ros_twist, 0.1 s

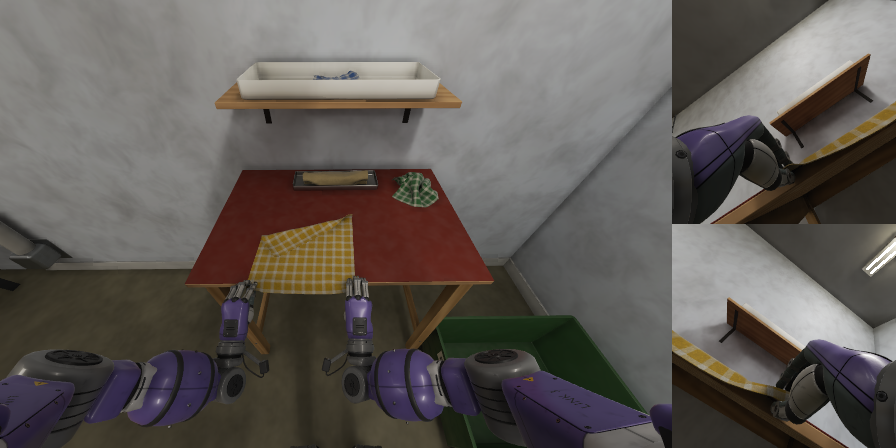R 416 -44 9, 95 -1 -32, 32 0 95, 18, tips 15 28 124, 21 60 126, 4 63 125, -12 63 122. L 415 236 3, 95 -1 -31, -31 0 -95, 1, tips 15 -37 125, 21 -53 126, 4 -54 126, -13 -50 122. Base. Head 0 46. Camera 102 0 582, 70 0 -72, 0 -100 0

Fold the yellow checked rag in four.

right_twist: {linear: {x: -0.008, y: -0.003, z: 0.000}, angular: {x: 0.00, y: 0.00, z: 0.00}}
right_gripper: {position: 0.009}
right_thumb: {thumb_x: 0.000, thumb_y: 0.012, thumb_z: 0.000}
right_index: {index_x: 0.000, index_y: -0.017, index_z: 0.001}
right_middle: {middle_x: 0.000, middle_y: -0.015, middle_z: 0.000}
right_ring: {ring_x: 0.000, ring_y: -0.015, ring_z: 0.000}
left_twist: {linear: {x: 0.000, y: 0.000, z: 0.000}, angular: {x: 0.00, y: 0.00, z: 0.00}}
left_gripper: {position: 0.000}
left_thumb: {thumb_x: 0.000, thumb_y: -0.022, thumb_z: -0.006}
left_index: {index_x: 0.000, index_y: 0.000, index_z: 0.000}
left_middle: {middle_x: 0.000, middle_y: 0.015, middle_z: -0.005}
left_ring: {ring_x: 0.000, ring_y: 0.000, ring_z: 0.000}
cmd_vel: {linear: {x: 0.000, y: 0.000}, angular: {z: 0.00}}
head: {pan: 0.00, tilt: 0.00}
